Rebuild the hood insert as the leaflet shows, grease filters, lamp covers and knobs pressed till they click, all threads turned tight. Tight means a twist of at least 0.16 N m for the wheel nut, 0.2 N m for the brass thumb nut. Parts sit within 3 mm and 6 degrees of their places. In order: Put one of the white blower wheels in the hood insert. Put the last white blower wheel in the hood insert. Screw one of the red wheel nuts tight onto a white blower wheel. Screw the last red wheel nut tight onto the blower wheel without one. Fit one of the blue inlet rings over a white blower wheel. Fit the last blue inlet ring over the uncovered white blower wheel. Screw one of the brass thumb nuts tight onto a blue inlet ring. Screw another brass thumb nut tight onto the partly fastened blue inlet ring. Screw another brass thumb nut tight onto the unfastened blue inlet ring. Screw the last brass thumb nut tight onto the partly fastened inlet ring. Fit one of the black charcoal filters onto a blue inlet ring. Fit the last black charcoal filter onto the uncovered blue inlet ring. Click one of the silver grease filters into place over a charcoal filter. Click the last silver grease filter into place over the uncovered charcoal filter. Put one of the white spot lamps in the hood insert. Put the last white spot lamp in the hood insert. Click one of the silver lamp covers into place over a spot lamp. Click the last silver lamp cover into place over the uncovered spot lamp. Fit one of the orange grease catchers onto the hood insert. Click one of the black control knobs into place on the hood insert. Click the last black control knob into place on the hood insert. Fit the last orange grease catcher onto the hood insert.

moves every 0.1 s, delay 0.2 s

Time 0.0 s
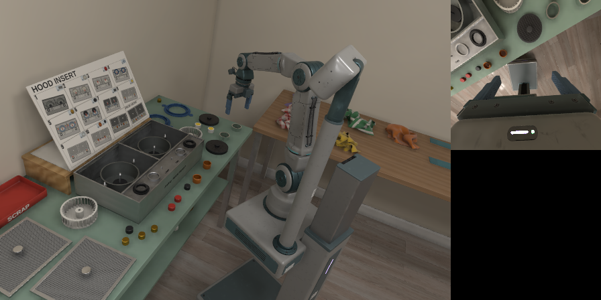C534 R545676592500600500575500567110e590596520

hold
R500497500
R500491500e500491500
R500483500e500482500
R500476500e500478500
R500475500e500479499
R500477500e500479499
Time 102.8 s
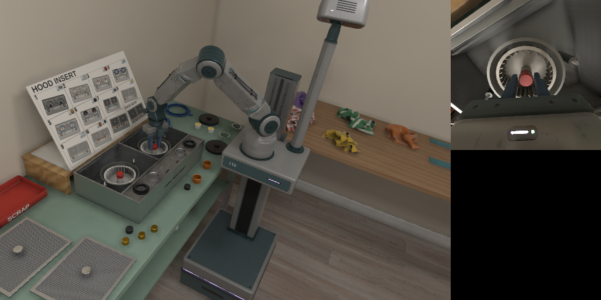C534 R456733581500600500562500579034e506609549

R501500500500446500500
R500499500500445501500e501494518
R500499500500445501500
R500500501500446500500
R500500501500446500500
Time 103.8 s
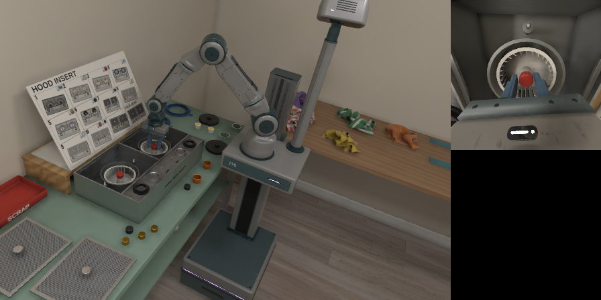C534 R456733581500600500402500519034e507603571

R500500500500446500500
R500500500500446500500
R500500500500446500500
R500500500500449501500
R500500500500468501500
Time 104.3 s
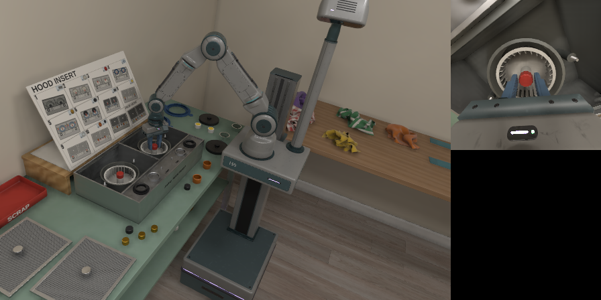C534 R456733580500600500432500427034e508603583

R500500500500489500500
hold
hold
R501499501499501500465
hold
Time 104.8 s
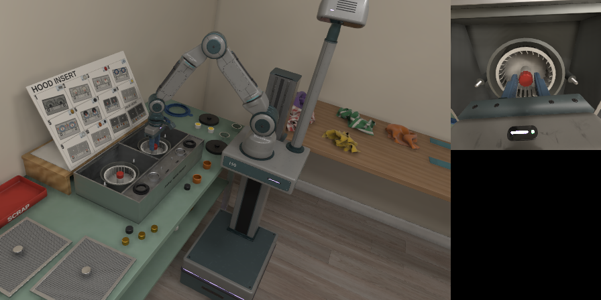C534 R456733580500600500465500406034e508604588

R500500501500500500500
hold
R500500500500504500500
R501500500500524500500e500498487
R501500500500546500500
R501500500500556499500
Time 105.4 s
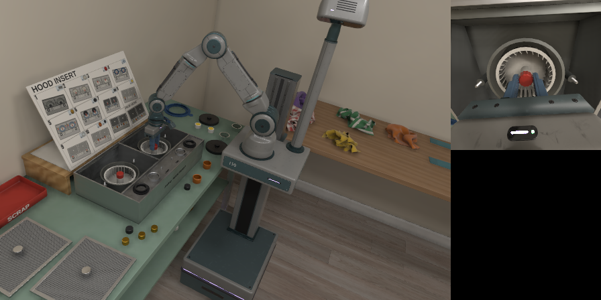C534 R456733580500600500459500409029e508604586

R501500500500558499500
R501500500500558499500
R501500500500558499500
R501500500500558499500
R501500500500558499500
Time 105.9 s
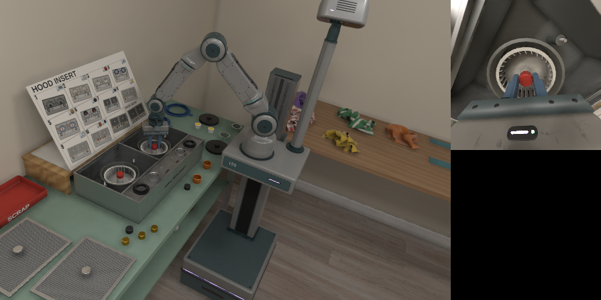C534 R456733581500600500401500490029e508603575

R501500500500558499500
R501500500500558499500e497504475
R501500499499558499500
R501501499499558499500
R501501499499558499500
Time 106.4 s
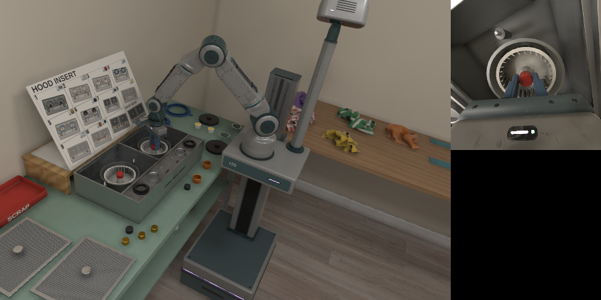C534 R456733581499600501445499583029e507604562

R501501499499558499500
R501501499499558499500
R500501499499558499500
R500501499499558500500e498511477
R500501499499558500500
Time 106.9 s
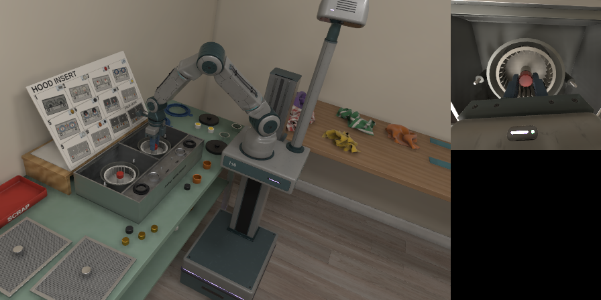C534 R456733581500600501549499587029e506608550

R500501499499558500500
R500501499499558500500
R500501499499558500500
R500501499500558500500
R500501499500558499500e499517478
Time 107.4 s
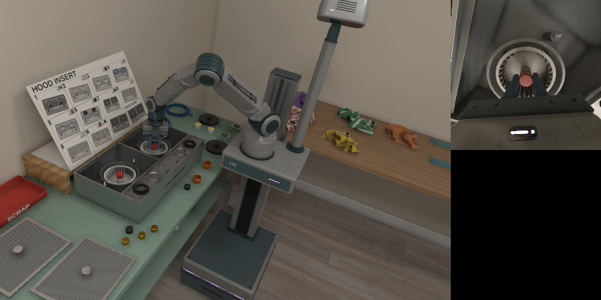C534 R456733581500600500600500508029e506613541

R500501499500554499500
R500501499500534500500
R500501499500512500510
R500501499499502500506
R500501500500496500500
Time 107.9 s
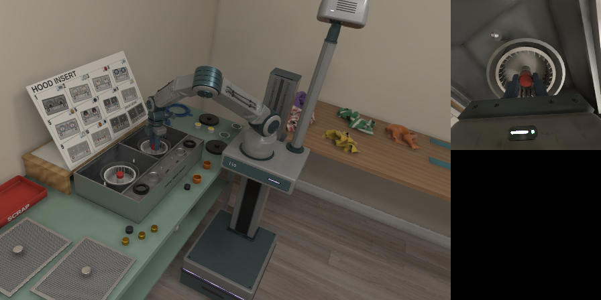C534 R456733581500600500565501424029e505620531

R501500501500477500500
R501500500500457500500
R500500500500447500500
R500499500500445500500e500488516
R500499500500445500500
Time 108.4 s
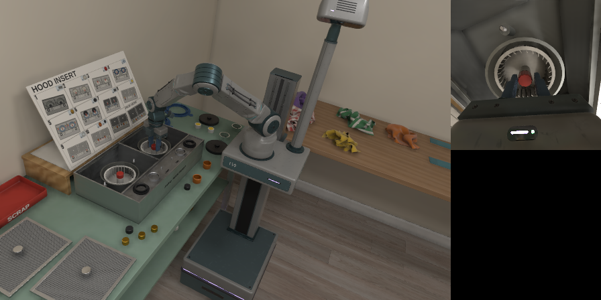C534 R456733581500600500590500456035e505616536

R500500500500446501500
R500500500500446501500
R500499500500446500500
R500499500500445500500
R500500501500445500500
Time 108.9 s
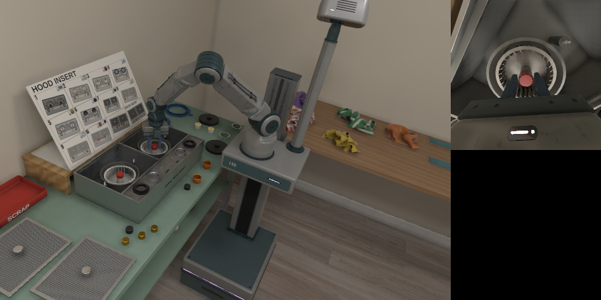C534 R456733581500600500589500545035e506611545

R501500501500446500500
R500500500500446501500
R500500500500446501500
R500499500500446500500
R500499500500446500500
